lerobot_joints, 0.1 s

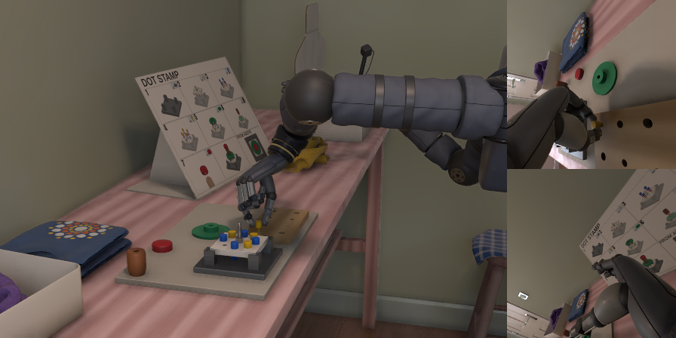R joints 25 25 10 100 -93 60 -132, 597 -226 260, 14 99 6, 99 -14 -3, 96, tips 15 -12 123, 21 106 124, 4 106 125, -13 107 122, -28 104 102. L joints 95 24 -112 95 62 -100 101, 548 187 49, -22 31 -92, -81 -59 -1, 3, tips 15 -33 124, 16 -58 125, 6 -44 73, -10 -40 65, -21 -40 58. Torso joints 681. Base. Camera -49 1543 562, 39 -88 -26, -91 -41 0
{"right_j1.pos": 25.0, "right_j2.pos": 25.0, "right_j3.pos": 10.4, "right_j4.pos": 100.2, "right_j5.pos": -92.9, "right_j6.pos": 59.7, "right_j7.pos": -131.6, "right_grip.pos": 100, "right_thumb_x.pos": 14.9, "right_thumb_y.pos": -12.0, "right_thumb_z.pos": 123.1, "right_index_x.pos": 21.1, "right_index_y.pos": 105.7, "right_index_z.pos": 124.2, "right_middle_x.pos": 3.9, "right_middle_y.pos": 106.3, "right_middle_z.pos": 125.3, "right_ring_x.pos": -12.5, "right_ring_y.pos": 106.7, "right_ring_z.pos": 121.6, "right_little_x.pos": -28.1, "right_little_y.pos": 104.4, "right_little_z.pos": 102.2, "left_j1.pos": 95.1, "left_j2.pos": 24.0, "left_j3.pos": -112.1, "left_j4.pos": 95.2, "left_j5.pos": 62.5, "left_j6.pos": -100.1, "left_j7.pos": 101.2, "left_grip.pos": 3, "left_thumb_x.pos": 15.2, "left_thumb_y.pos": -32.9, "left_thumb_z.pos": 124.2, "left_index_x.pos": 15.8, "left_index_y.pos": -58.1, "left_index_z.pos": 125.4, "left_middle_x.pos": 6.1, "left_middle_y.pos": -44.0, "left_middle_z.pos": 73.0, "left_ring_x.pos": -10.2, "left_ring_y.pos": -40.4, "left_ring_z.pos": 65.2, "left_little_x.pos": -21.3, "left_little_y.pos": -39.5, "left_little_z.pos": 58.2, "t1.pos": 680.8, "forward.pos": 0.0, "left.pos": 0.0, "turn_left.pos": 0.0}

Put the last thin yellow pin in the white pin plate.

{"right_j1.pos": 25.0, "right_j2.pos": 25.0, "right_j3.pos": 10.4, "right_j4.pos": 100.2, "right_j5.pos": -92.9, "right_j6.pos": 59.6, "right_j7.pos": -131.6, "right_grip.pos": 100, "right_thumb_x.pos": 14.9, "right_thumb_y.pos": -12.0, "right_thumb_z.pos": 123.1, "right_index_x.pos": 21.1, "right_index_y.pos": 105.6, "right_index_z.pos": 124.3, "right_middle_x.pos": 3.9, "right_middle_y.pos": 106.3, "right_middle_z.pos": 125.3, "right_ring_x.pos": -12.6, "right_ring_y.pos": 106.7, "right_ring_z.pos": 121.6, "right_little_x.pos": -28.1, "right_little_y.pos": 104.3, "right_little_z.pos": 102.2, "left_j1.pos": 95.7, "left_j2.pos": 24.2, "left_j3.pos": -111.7, "left_j4.pos": 95.6, "left_j5.pos": 62.9, "left_j6.pos": -100.6, "left_j7.pos": 100.8, "left_grip.pos": 0, "left_thumb_x.pos": 15.2, "left_thumb_y.pos": -41.9, "left_thumb_z.pos": 122.2, "left_index_x.pos": 16.8, "left_index_y.pos": -51.4, "left_index_z.pos": 123.2, "left_middle_x.pos": 6.1, "left_middle_y.pos": -44.0, "left_middle_z.pos": 70.0, "left_ring_x.pos": -10.2, "left_ring_y.pos": -40.4, "left_ring_z.pos": 62.2, "left_little_x.pos": -21.3, "left_little_y.pos": -39.5, "left_little_z.pos": 56.0, "t1.pos": 680.8, "forward.pos": 0.1, "left.pos": 0.0, "turn_left.pos": 0.0}
